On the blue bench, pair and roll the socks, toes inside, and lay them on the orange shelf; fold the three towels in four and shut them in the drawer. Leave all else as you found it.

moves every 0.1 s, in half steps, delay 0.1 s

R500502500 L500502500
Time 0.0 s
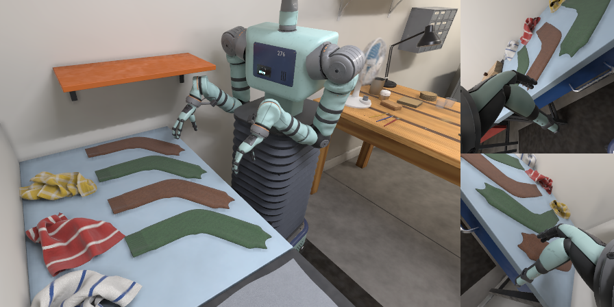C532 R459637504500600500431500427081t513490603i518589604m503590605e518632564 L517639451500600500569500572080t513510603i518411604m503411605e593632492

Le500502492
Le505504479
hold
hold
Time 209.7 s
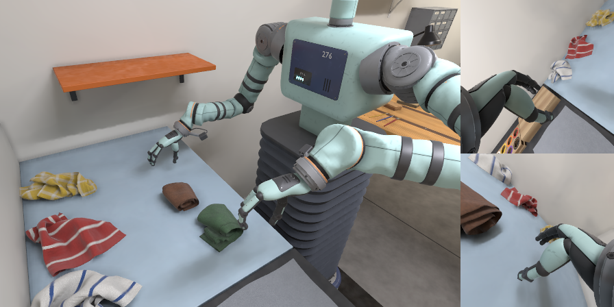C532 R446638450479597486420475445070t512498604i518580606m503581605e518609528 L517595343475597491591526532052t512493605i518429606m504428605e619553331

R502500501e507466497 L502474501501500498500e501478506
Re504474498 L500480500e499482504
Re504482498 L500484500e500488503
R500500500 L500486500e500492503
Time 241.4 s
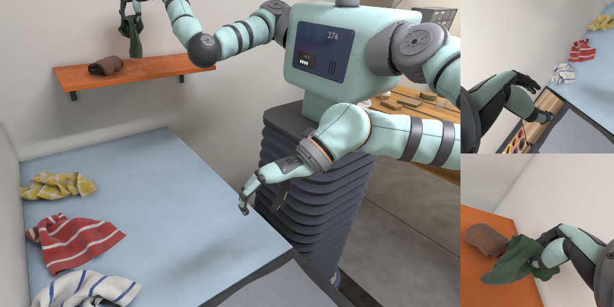C532 R416537506476597506407475527013t510527604i518551606m503553605e482541450 L517588343476597492591525532052t512493605i518429606m504428605e619549332

R501534543502504501500e499472494
R503524524e500486497
Re501492498
hold
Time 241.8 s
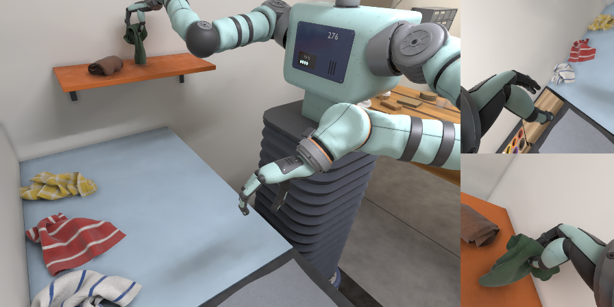C532 R416543514475597507408474529013t510527604i518551606m503553605e482536450 L517587343476597492591525532052t512493605i518429606m504428605e619548332

R502502501
hold
hold
hold
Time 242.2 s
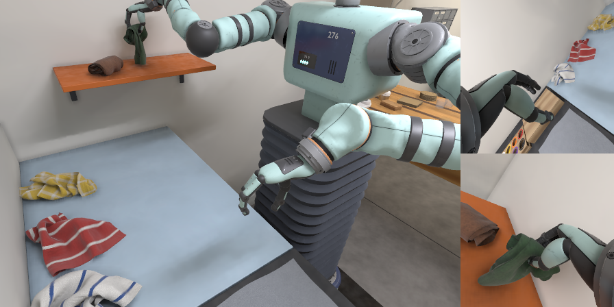C532 R416543514475597508408474529013t510527604i518551606m503553605e482537450 L517588343476597492591525532052t512493605i518429606m504428605e619549332

hold
hold
hold
Re492530514
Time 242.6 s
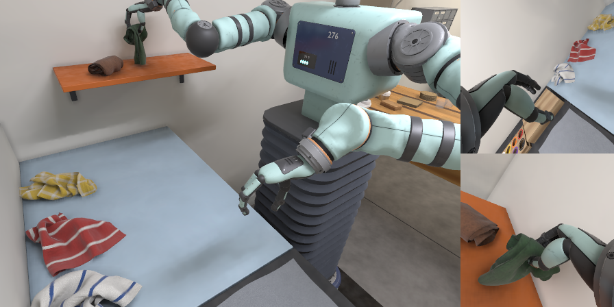C532 R416543514475597508408474529013t510527604i518551606m503553605e482537450 L517588343476597492591525532052t512493605i518429606m504428605e619548332

Re483572537
Re480590555
Re482586566
R502502504e485578573
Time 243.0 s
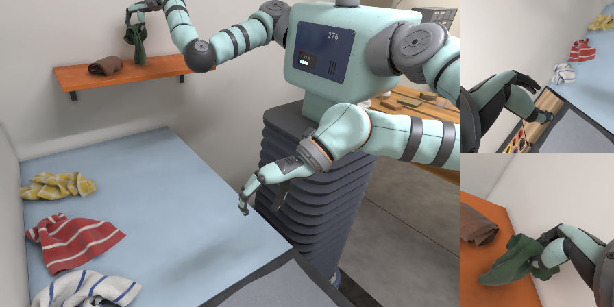C532 R416543514476597508408474529013t510527604i518551606m503553605e479554460 L517587343476597492591525532052t512493605i518429606m504428605e619548332

Re486570578
Re487560584
Re490550586
R500502503e493540586
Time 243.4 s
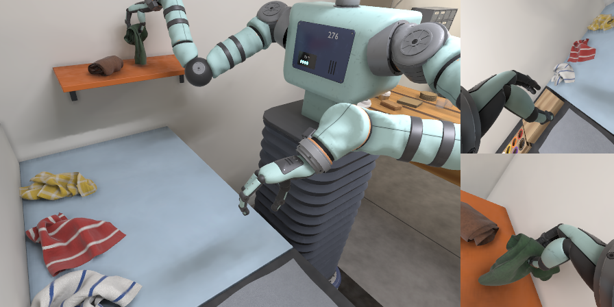C532 R416543514476597508408474529013t510527604i518551606m503553605e476568478 L517587343476597492591525532052t512493605i518429606m504428605e619548332

R500512503e501532560
R503526502
R504530501
R503530500
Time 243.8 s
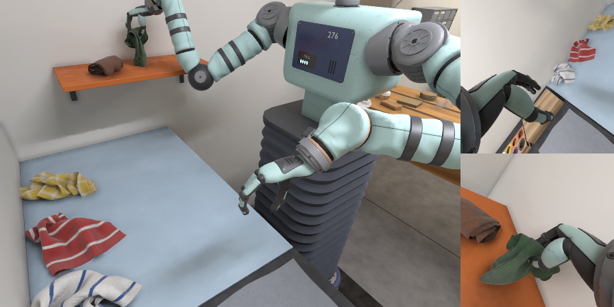C532 R416548514475597508408474529013t510527604i518551606m503553605e478575487 L517587343476597492591525532052t512493605i518429606m504428605e619548332

R503530500
R504530501
R513524499500500503500
R522516496501500506500
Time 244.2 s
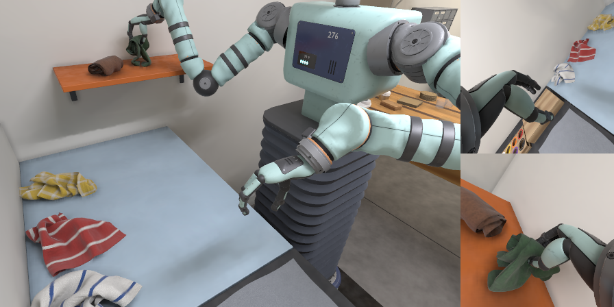C532 R417554514474596508408473529013t510527604i518551606m503553605e483581488 L517587343476597492591525532052t512493605i518429606m504428605e619548332

R526514494503500507500
R526512494503500507500
R526514494501500508500e527528514
R523514495501500508500e528530523
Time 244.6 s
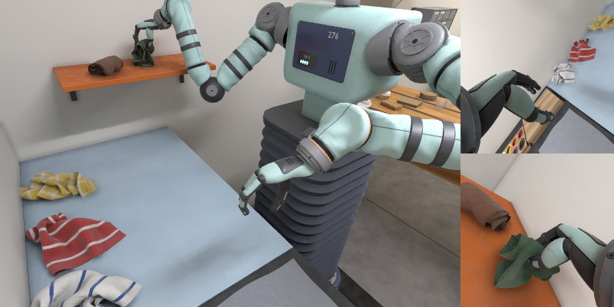C532 R423556512469594510410467528013t510527604i518551606m503553605e489587489 L517588343476597492591525532052t512493605i518429606m504428605e619548332

R523514495503500507500
R525514493503500507500
R523516495501500506500e528522513
R520516497e523520519
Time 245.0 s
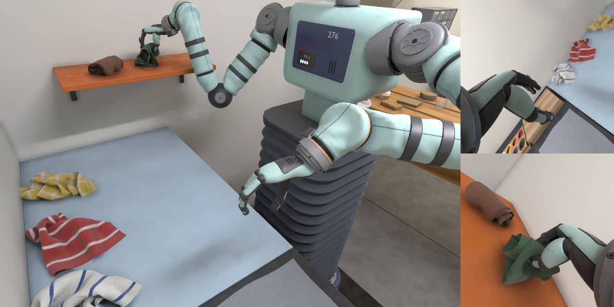C532 R428559511464593511412462528013t510527604i518551606m503553605e495593493 L517588343476597492591525532052t512493605i518429606m504428605e619548332

R517516497500500503500e522518521
R518516496e523518519
R518516496500500503500e525518520
R518516496500500503500e524516522
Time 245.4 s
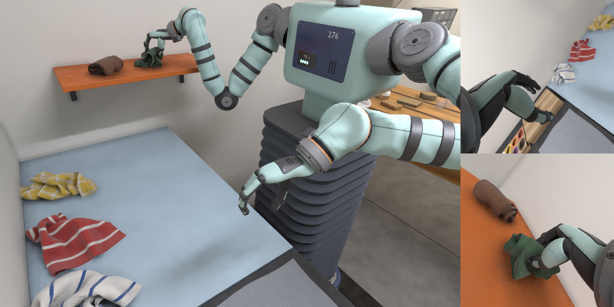C532 R431562510462592512413460527013t510527604i518551606m503553605e501597498 L517587343476597492591525532052t512493605i518429606m504428605e619548332

R518516496500500503500e524516522
R517516497500500503500e524514522
R511512498e515508513
Re505502503
